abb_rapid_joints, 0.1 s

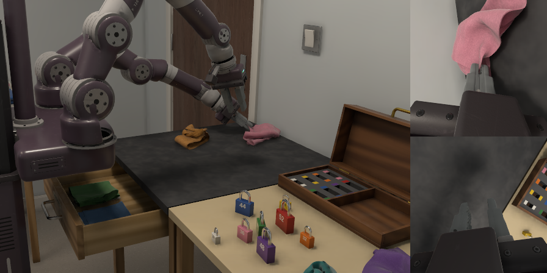R joints -7 21 0 110 -5 28 -32, 511 -141 1019, 35 0 -94, 64 -73 23, 29. L joints 5 61 54 3 66 32 -174, 740 137 855, 69 -42 -58, -51 28 -81, 3. Torso joints 677. Base. Camera -203 -1276 1363, 45 84 -31, 88 -47 2
T_ROB_R: MoveAbsJ [-7.2,21.4,0.1,110.2,-4.8,28.1,-31.8], vmax, fine, tool0;
T_ROB_R: g_MoveTo 29.0;
T_ROB_L: MoveAbsJ [4.6,60.7,53.5,3.3,65.9,31.6,-173.8], vmax, fine, tool0;
T_ROB_L: g_MoveTo 2.8;
Set_torso [677.0];
Set_base [0.0,0.0,0.0];

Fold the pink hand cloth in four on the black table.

T_ROB_R: MoveAbsJ [-7.2,21.3,0.1,110.3,-4.8,28.0,-31.8], vmax, fine, tool0;
T_ROB_L: MoveAbsJ [3.8,54.7,56.2,7.0,63.2,29.9,-170.1], vmax, fine, tool0;
T_ROB_L: g_MoveTo 5.4;
Set_base [-0.2,0.0,0.0];
